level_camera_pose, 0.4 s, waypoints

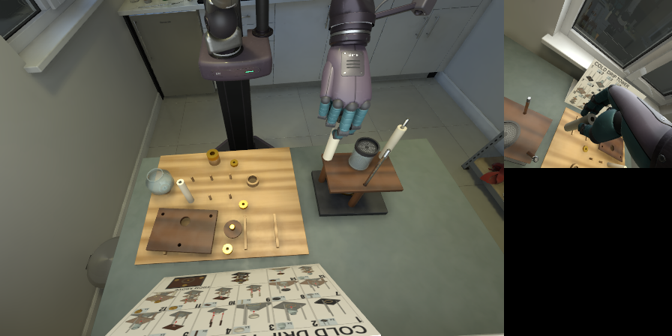R 155 316 316, 0 100 3, -7 3 -100, 12, tips 16 32 125, 22 58 125, 4 59 125, -10 40 66, -22 39 60. Base. Camera 662, -4 82 58, 100 5 0
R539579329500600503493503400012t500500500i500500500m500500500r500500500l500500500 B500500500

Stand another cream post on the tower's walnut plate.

R568566327500600503521503402000t499509498i500498499m500493498
